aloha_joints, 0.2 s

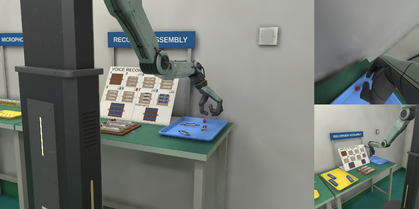R joints -5 34 55 -26 -73 63, 749 -14 40, -6 10 -99, 59 -80 -12, 5, tips 22 39 128, 24 74 131, 8 52 90, -13 48 79. Torso joints 732. Base. Camera -623 -744 399, 77 60 -19, 62 -79 1
[-0.082, 0.588, 0.953, -0.458, -1.269, 1.097, 0.04, 0.022, 0.039, 0.128, 0.024, 0.074, 0.131, 0.008, 0.052, 0.090, -0.013, 0.048, 0.079, 0.732, 0.000, 0.000, 0.000]

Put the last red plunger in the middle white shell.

[-0.100, 0.644, 0.871, -0.441, -1.395, 1.340, 0.04, 0.023, 0.039, 0.128, 0.024, 0.074, 0.130, 0.008, 0.052, 0.090, -0.014, 0.048, 0.080, 0.732, 0.000, 0.000, 0.000]
